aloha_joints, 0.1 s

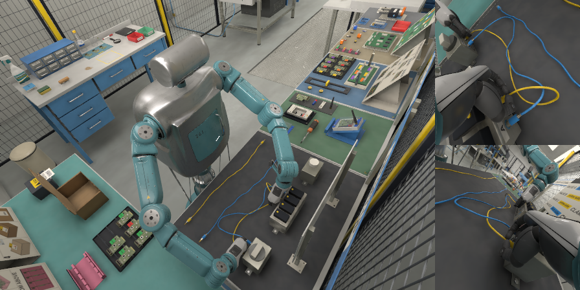R joints 54 40 -63 50 119 -74 -97, 485 -272 37, -3 21 -98, 3 98 21, 0, tips 18 37 105, 20 56 107, 6 43 69. L joints 65 5 -79 56 73 -71 -42, 487 25 36, -3 38 -93, 0 93 38, 0, tips 18 -37 105, 19 -57 106, 7 -43 70. Torso joints 410. Base. Camera 712 -499 1056, -49 46 -74, 77 62 -13
[1.143, 0.094, -1.374, 0.976, 1.281, -1.238, -0.738, 0.00, 0.018, -0.037, 0.105, 0.019, -0.057, 0.106, 0.007, -0.043, 0.070, 0.949, 0.706, -1.098, 0.875, 2.077, -1.289, -1.701, 0.00, 0.018, 0.037, 0.105, 0.020, 0.056, 0.107, 0.006, 0.043, 0.069, 0.410, 0.000, 0.000, 0.000]

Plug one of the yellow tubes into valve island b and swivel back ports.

[1.142, 0.094, -1.375, 0.978, 1.280, -1.238, -0.739, 0.14, 0.017, -0.027, 0.108, 0.017, -0.066, 0.108, 0.006, -0.044, 0.073, 0.948, 0.706, -1.098, 0.874, 2.076, -1.288, -1.703, 0.14, 0.017, 0.027, 0.107, 0.018, 0.066, 0.108, 0.006, 0.043, 0.074, 0.410, 0.000, 0.000, 0.000]
